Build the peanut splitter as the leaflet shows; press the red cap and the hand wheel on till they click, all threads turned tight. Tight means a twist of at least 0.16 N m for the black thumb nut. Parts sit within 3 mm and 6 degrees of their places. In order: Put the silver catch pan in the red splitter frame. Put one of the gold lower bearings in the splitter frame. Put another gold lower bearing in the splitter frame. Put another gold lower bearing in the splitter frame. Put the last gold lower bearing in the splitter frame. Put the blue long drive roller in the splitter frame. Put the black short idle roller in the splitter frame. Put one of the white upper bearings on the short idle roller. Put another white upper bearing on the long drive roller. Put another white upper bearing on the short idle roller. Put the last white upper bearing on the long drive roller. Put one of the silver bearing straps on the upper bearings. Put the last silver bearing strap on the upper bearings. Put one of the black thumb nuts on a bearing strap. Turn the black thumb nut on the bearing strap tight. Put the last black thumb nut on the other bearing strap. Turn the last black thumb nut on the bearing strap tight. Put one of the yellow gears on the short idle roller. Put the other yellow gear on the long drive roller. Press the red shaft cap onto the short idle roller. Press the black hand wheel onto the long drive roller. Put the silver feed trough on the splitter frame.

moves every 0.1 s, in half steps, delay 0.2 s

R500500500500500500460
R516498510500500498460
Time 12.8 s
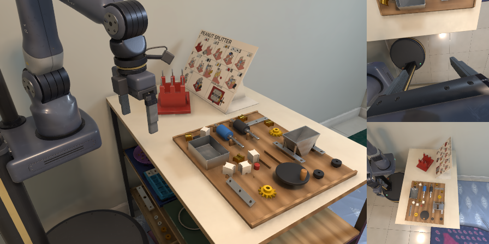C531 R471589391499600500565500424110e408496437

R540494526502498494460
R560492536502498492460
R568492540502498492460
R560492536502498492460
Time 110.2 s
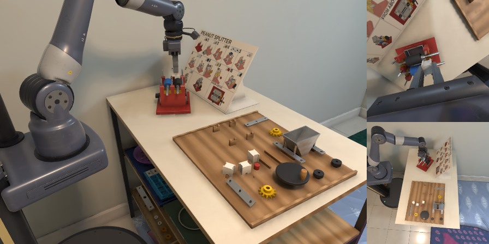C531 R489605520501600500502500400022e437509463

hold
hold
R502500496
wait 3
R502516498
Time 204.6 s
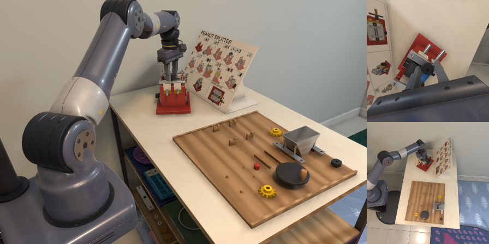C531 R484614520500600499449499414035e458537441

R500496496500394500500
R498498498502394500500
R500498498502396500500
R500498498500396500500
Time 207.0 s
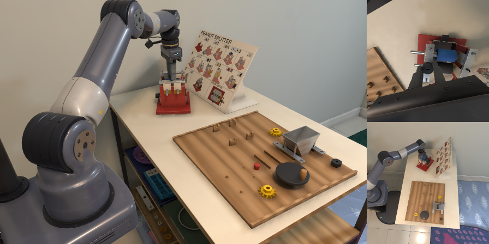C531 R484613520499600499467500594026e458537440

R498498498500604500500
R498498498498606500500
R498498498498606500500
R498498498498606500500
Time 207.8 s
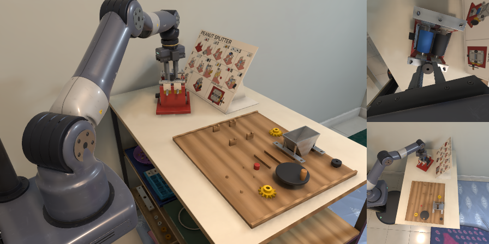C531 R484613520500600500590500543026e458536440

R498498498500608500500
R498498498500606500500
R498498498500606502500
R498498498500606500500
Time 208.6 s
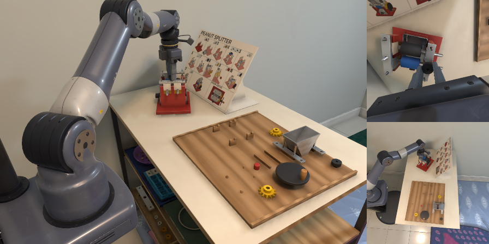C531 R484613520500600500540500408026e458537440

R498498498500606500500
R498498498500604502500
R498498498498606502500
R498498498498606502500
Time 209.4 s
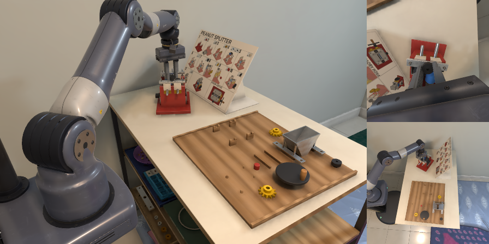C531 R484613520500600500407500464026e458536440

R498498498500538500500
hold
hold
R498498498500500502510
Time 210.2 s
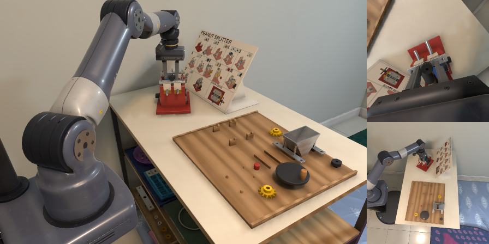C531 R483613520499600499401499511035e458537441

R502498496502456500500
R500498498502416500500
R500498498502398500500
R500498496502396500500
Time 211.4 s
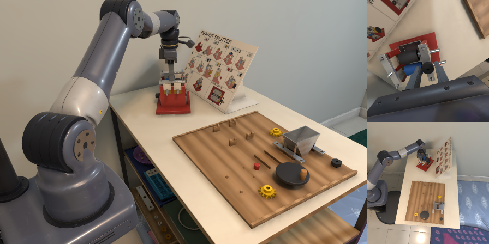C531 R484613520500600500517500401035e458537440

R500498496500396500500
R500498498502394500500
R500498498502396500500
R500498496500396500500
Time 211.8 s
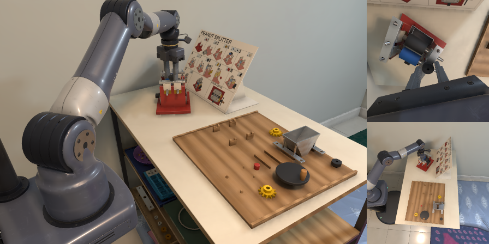C531 R484613520500600499583500444035e458537440

R500498496500394500500
R500498498502394500500
R500498498502394500500
R500498496500396500500
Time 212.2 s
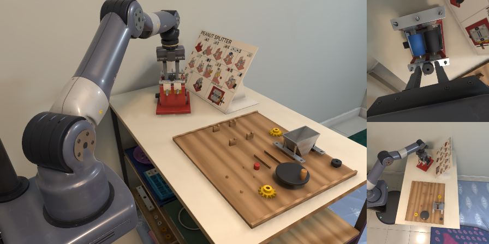C531 R484613520500600499598501520035e458537441

R500498496500396500500
R500498498502396500500
R500498498502396500500
R500496498502394500500
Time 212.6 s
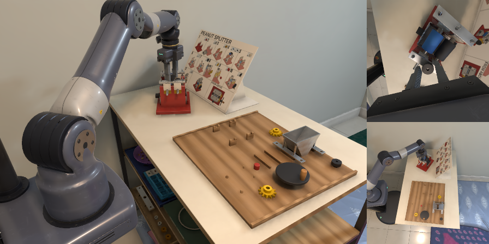C531 R484613520499600499554501584035e458537441

R498498498502394500500
R498498496502402500465
R500498496500440500500
R500498498500480500500
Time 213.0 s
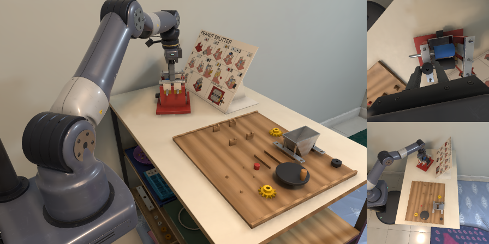C531 R484614520499600500477500597035e458537441

hold
R500498500500508498500
R502498498500546498500
R502498498500586500500
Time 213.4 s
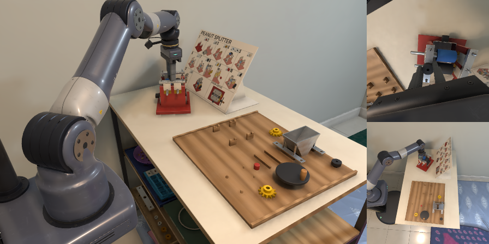C531 R484613520499600499460501592026e458537441

R502498498500604500500
R500498498500606500500
R500498498500606500500
R500498498498606500500
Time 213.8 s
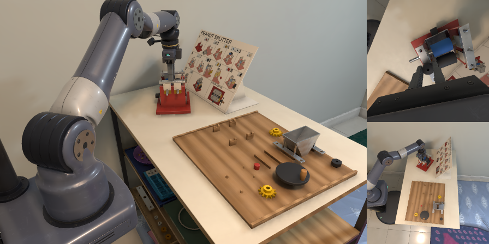C531 R483613520499600500522500598026e458537440

R500498498498604500500
R500498496498604500500
R500498496498604500500
R500498496498606500500
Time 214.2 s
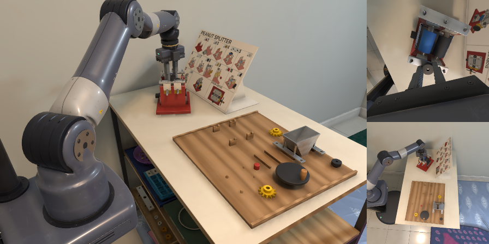C531 R484614520500600500586500552026e458537440

R500498496498606502500
R498498496500604502500
R498498496500604500500
R498498496498604502500
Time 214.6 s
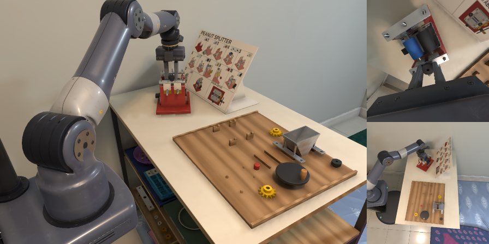C531 R484614520500600500596500474026e458537441

R498498496500604502500
R498498496500606500500
R498498496498606500500
R498498498500606500500
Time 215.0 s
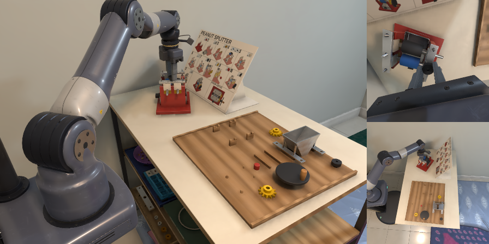C531 R484614520500600500549500413026e458537440

R496498498500604500500
R496498498498604502500
R496498498498604502500
R498498498500606500500
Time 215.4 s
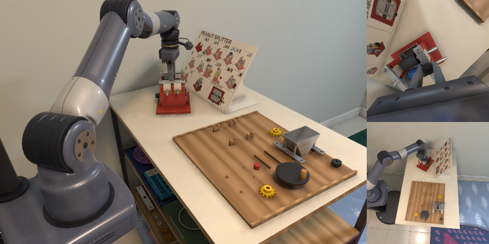C531 R484614520500600500471500404026e458537440

R498498500500606500500
R498498500500606502500
R498498500500604500500
R498498500500598500500
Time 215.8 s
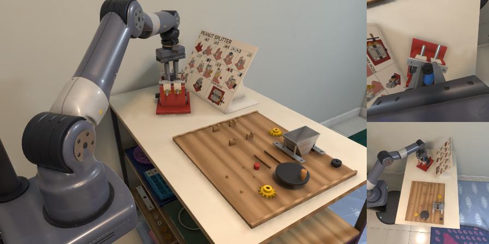C531 R484614519500600499411500455026e458537440

R498498500500560502500
R498498500500520502500
R498498500500504500500
hold
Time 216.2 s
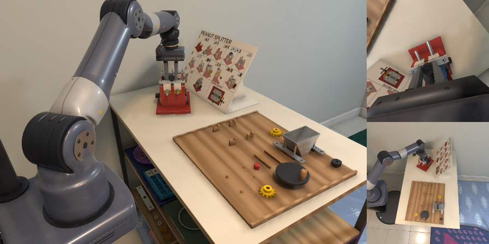C531 R484614519500600499401500510026e458537440

hold
R500498500502498500510
R500498500502498500509
hold
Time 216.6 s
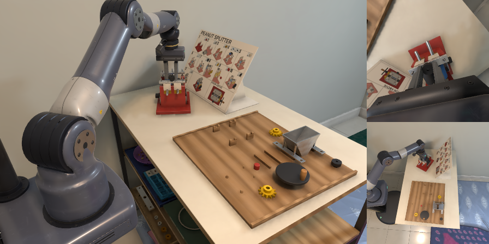C531 R484614519500600499401500511027e458537441

hold
R500498496500492500500
R500498498500456500500
R500498498500416500500
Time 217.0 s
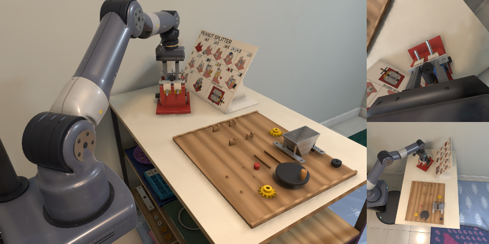C531 R484614520500600500400500510035e458537440

R500498498500398500500
R498498496502394500500
R498498496502396500500
R500496496500396500500
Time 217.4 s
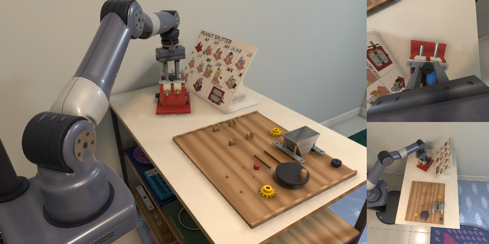C531 R484614520500600499414499450035e458537441

R500498498500394500500
R500498498502394500500
R500498498502396502500
R500498496500396500500
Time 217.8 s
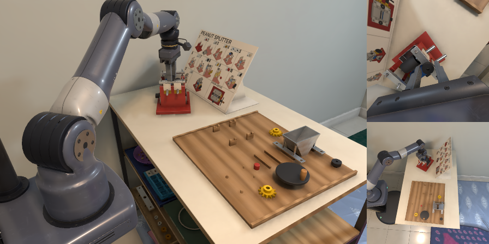C531 R484614520500600500487500401035e458537440

R500498496500394500500
R500496498502394500500
R500498498502394500500
R500498496500394500500
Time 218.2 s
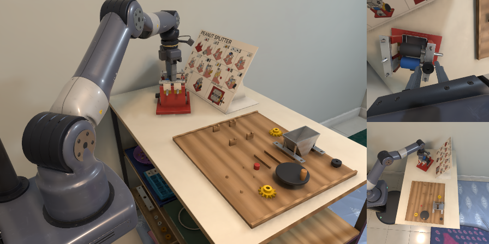C531 R484614520499600499554500416035e458537441

R500498496500394500500
R500498498502396500500
R500498498502396500500
R500498496500396500500
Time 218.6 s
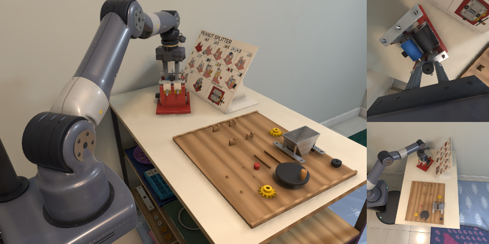C531 R484614520499600499598500480035e458537441

R500498496500394500500
R500498498502394500500
R500498498502396500500
R500498496502396500500
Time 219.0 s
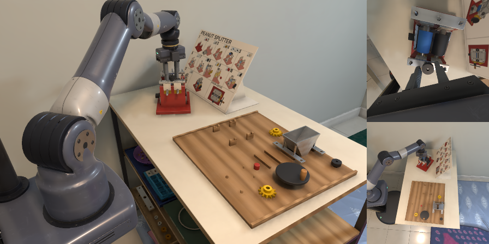C531 R484614520499600499582501557035e458537441

R500498496502394500500
R500496498502394500500
R498498498502394500500
R498498498500402498465
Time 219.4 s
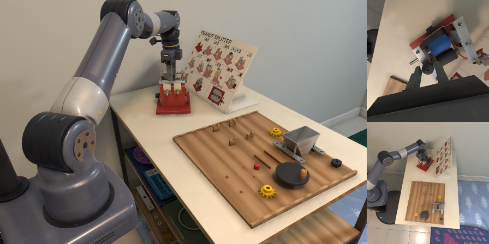C531 R484614520499600500516501599035e458537440

R500498496500440498500
R500498496500478500500
hold
R500498498502508500500
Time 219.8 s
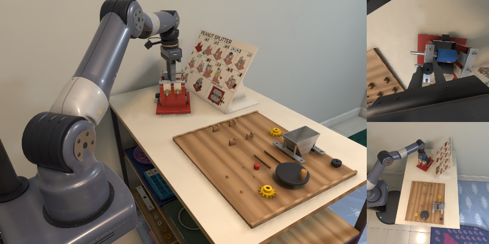C531 R484614520500600499460501592027e458537441

R500498498502546500500
R500498498500586500500
R500498498500602500500
R500498498500604500500
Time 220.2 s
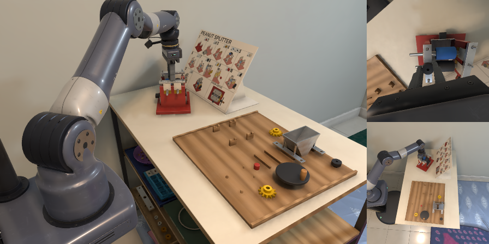C531 R484614520500600499483501598026e458537440

R500498498500604500500
R500498498500606500500
R500498498498604500500
R500498498498604500500
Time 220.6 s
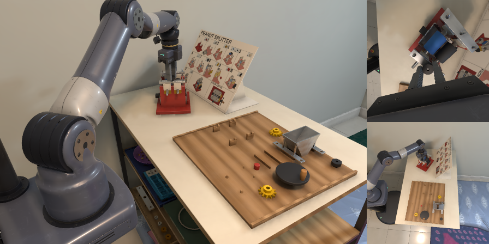C531 R484614520500600500559500581026e458537440

R500498498500606500500
R500498496500606500500
R500498496500606500500
R498498496500606500500
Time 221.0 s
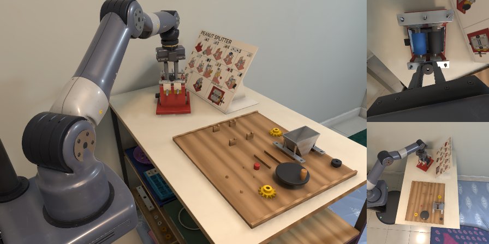C531 R484614520500600500599500514026e458537441

R498498496500606502500
R498498496500606502500
R498498496498604502500
R498498498498606502500
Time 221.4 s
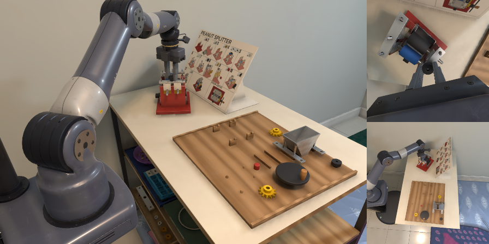C531 R484614520500600500579500438026e458537440

R498498498500606500500
R498500498500604500500
R498500498498606500500
R498500498498606500500
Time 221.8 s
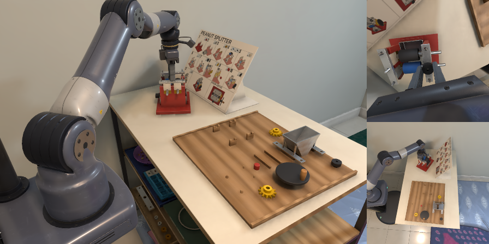C531 R484614520500600500510500401026e458537440

R498500498500606500500
R498500498500604500500
R498500498500604502500
R498500500500606500500
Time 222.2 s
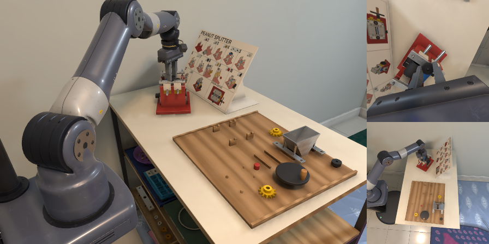C531 R484614520500600500435500424026e458537440

R498500500498606500500
R498500500500598502500
R498500500500560500500
R498500500500520500500
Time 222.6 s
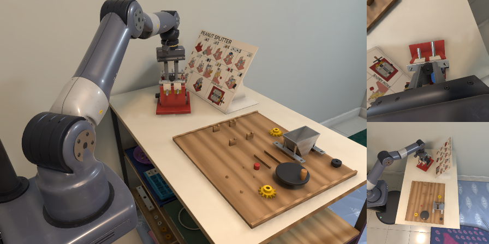C531 R484614520500600499400500502026e458537441

hold
hold
R500500500502500500510
R500500500502500500509
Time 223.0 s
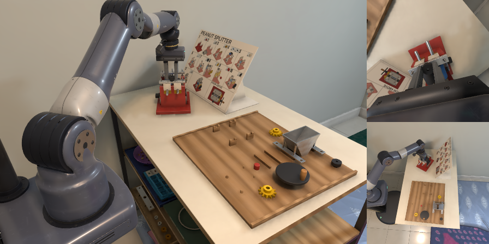C531 R484614520500600499401500511026e458537441

R500498498
R500496496500498500500
R500496496500474500500
R500498498500432500500
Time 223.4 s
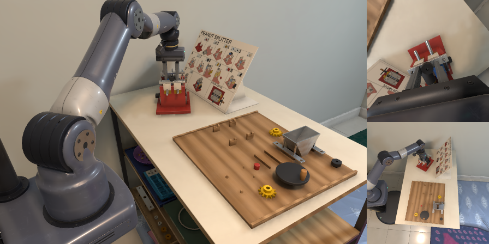C531 R484614520500600499401500511035e458537441

R500498498502404500500
R500498496502396500500
R500498496500396500500
R500498498500396500500
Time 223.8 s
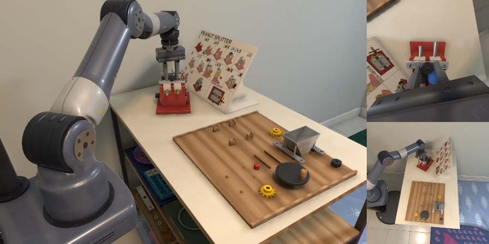C531 R484614520500600500409500458035e458537441

R498498498502394500500
R500498496502396500500
R500498496500394500500
R500498498500396500500
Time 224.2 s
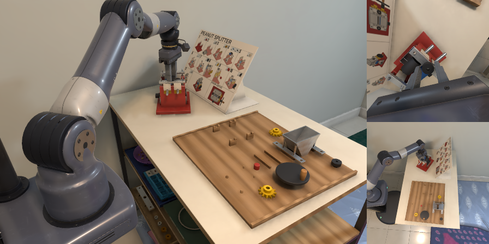C531 R484614520500600500467500406035e458537441

R500498498500396500500
R500498496500396500500
R500498496502396502500
R500498498502394502500
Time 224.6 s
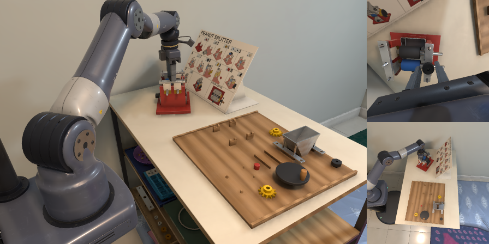C531 R484614520500600499545499411035e458537441

R500498498500394500500
R498498498500396498500
R498496496502396500500
R500496496502396500500
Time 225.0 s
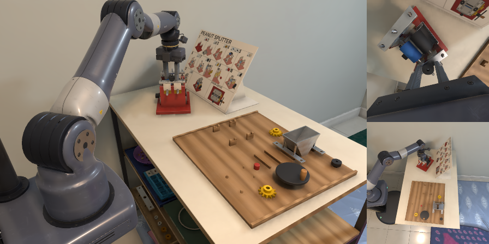C531 R484614520499600499596500471035e458537441

R502498496502394500500
R500500498500394500500
R500498498500396500500
R498498498502394500500
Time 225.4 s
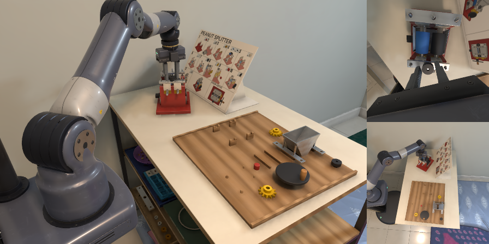C531 R484614520499600500588501548035e458537440

R500498496502394500500
R500498496502394500500
R500498498502394500500
R500496498502394500500
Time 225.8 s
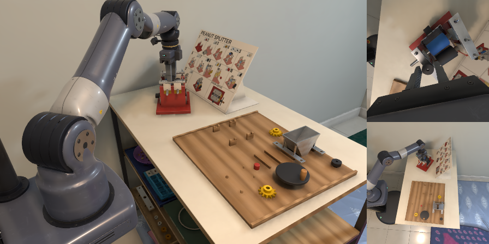C531 R484614520499600499526501597035e458537441

R500498496500420500465
R500498496500462500500
hold
hold
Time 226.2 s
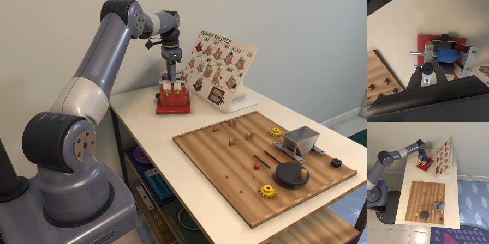C531 R484614520499600499461501592028e458537441

R500498498500526498500
R500498498500568498500
R500498498500594500500
R500498498500602500500
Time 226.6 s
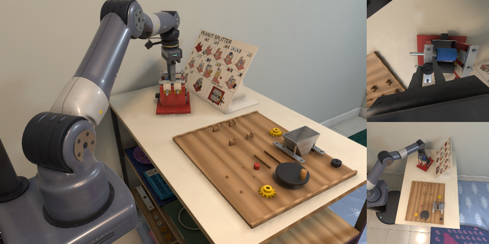C531 R484614520500600499474501597026e458537441

R500498498500604500500
R500498498500606500500
R500498498500606500500
R500498498498604500500
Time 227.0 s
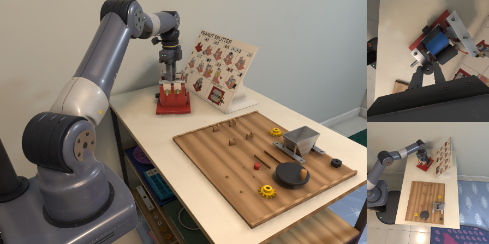C531 R484614520500600500550501587026e458537441

R500498498498604500500
R500498498500604500500
R500498498500606500500
R498498498500606500500
